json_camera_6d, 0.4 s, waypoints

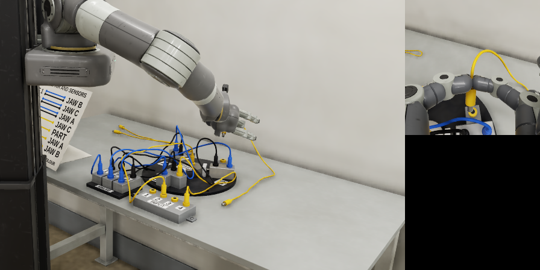R 83 -39 1656, 18 16 97, 96 18 -20, 0, tips 0 -12 158, 30 98 175, 0 8 161, -30 99 174. Base. Camera 636, 6 -95 -30
{"arm": {"position": [0.083, -0.039, 1.656], "rotation": [0.212, -0.970, 0.122, 0.961, 0.184, -0.204], "gripper": 0.000, "thumb": [0.000, -0.012, 0.158], "index": [0.030, 0.098, 0.175], "middle": [0.000, 0.008, 0.161], "ring": [-0.030, 0.099, 0.174]}, "base": [0.000, 0.000, 0.000]}

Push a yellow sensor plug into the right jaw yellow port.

{"arm": {"position": [0.080, 0.019, 1.683], "rotation": [0.111, -0.993, -0.027, 0.990, 0.113, -0.085], "gripper": 0.000, "thumb": [0.000, 0.005, 0.147], "index": [0.030, 0.096, 0.176], "middle": [0.000, -0.020, 0.140], "ring": [-0.030, 0.096, 0.175]}, "base": [0.000, 0.000, 0.000]}
